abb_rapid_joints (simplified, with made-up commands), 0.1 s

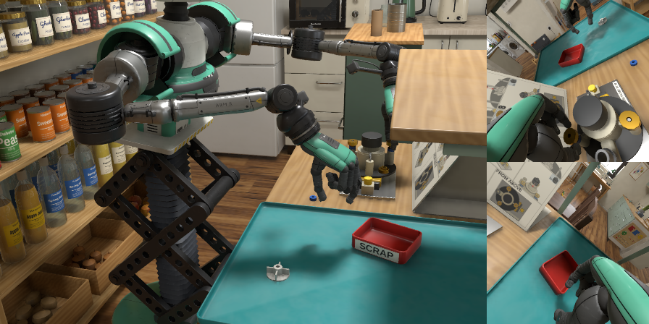R joints 81 77 -75 110 65 -59 35, 533 -329 103, 0 -1 -100, 100 5 0, 22, tips 15 21 124, 15 73 125, 6 43 74, -10 40 66, -21 39 60. L joints 88 23 -78 66 97 -62 -33, 608 9 97, 0 0 -100, -33 94 0, 15, tips 16 -26 124, 15 -69 125, 6 -44 74, -10 -40 66, -21 -39 60. Torso joints 240. Base. Camera 685 -1206 558, -33 86 -39, 94 34 -5
T_ROB_R: MoveAbsJ [81.0,77.4,-75.3,110.4,65.4,-58.6,35.2], v10, fine, tool0;
T_ROB_R: g_MoveTo 22.1;
T_ROB_R: Set_thumb [14.8,21.2,124.3];
T_ROB_R: Set_index [15.2,73.1,125.2];
T_ROB_R: Set_middle [6.1,43.4,74.0];
T_ROB_R: Set_ring [-10.0,40.2,65.8];
T_ROB_R: Set_little [-21.0,38.7,59.7];
T_ROB_L: MoveAbsJ [87.5,22.9,-77.7,66.3,97.1,-62.0,-32.8], v10, fine, tool0;
T_ROB_L: g_MoveTo 15.2;
T_ROB_L: Set_thumb [15.8,-25.8,124.1];
T_ROB_L: Set_index [15.2,-68.6,125.1];
T_ROB_L: Set_middle [6.3,-43.5,74.3];
T_ROB_L: Set_ring [-9.8,-39.9,66.2];
T_ROB_L: Set_little [-21.5,-38.9,60.0];
Set_torso [240.1];
Set_base [0.0,0.0,0.0];

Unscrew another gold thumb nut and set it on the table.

T_ROB_R: MoveAbsJ [81.0,77.5,-75.3,110.5,65.5,-58.6,35.2], v10, fine, tool0;
T_ROB_R: g_MoveTo 21.8;
T_ROB_R: Set_thumb [14.7,21.3,124.2];
T_ROB_R: Set_index [15.0,72.9,125.2];
T_ROB_R: Set_middle [6.0,44.2,73.7];
T_ROB_R: Set_ring [-10.0,40.2,65.7];
T_ROB_R: Set_little [-20.7,38.6,59.8];
T_ROB_L: MoveAbsJ [87.1,17.6,-74.4,55.5,103.0,-70.3,-52.0], v500, fine, tool0;
T_ROB_L: g_MoveTo 15.6;
T_ROB_L: Set_thumb [14.8,-25.4,124.4];
T_ROB_L: Set_index [15.1,-68.1,125.5];
T_ROB_L: Set_middle [6.2,-43.5,73.7];
T_ROB_L: Set_ring [-9.9,-40.0,66.7];
T_ROB_L: Set_little [-21.2,-39.7,59.3];
Set_base [-0.1,0.1,0.0];
